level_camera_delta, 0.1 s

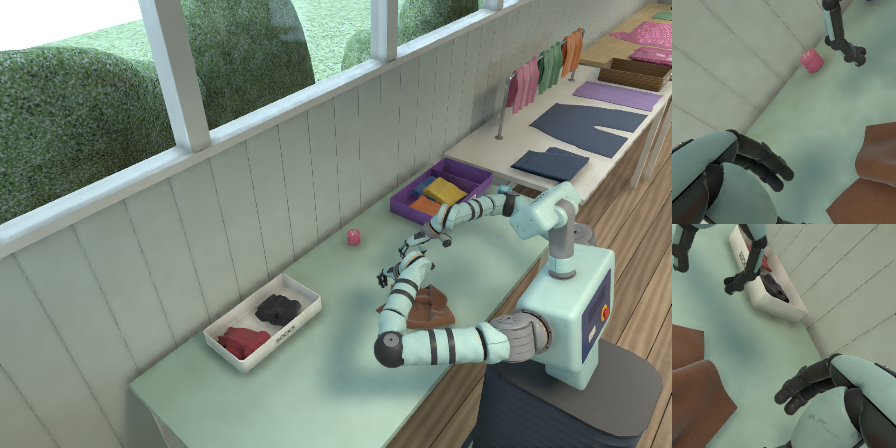R 215 1140 1326, -6 100 0, -100 -6 8, 42, tips 12 12 105, 18 66 105, 3 66 105. L 125 1140 1180, -4 100 4, 67 5 -74, 41, tips 13 -12 104, 18 -66 106, 3 -66 105. Base. Camera 1267, -3 59 80, 100 5 0

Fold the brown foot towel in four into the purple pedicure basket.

R498503499500500500499t500502500i500499500m500500500 L500502500500500500499t500500500i500499500m500500500 B500500500
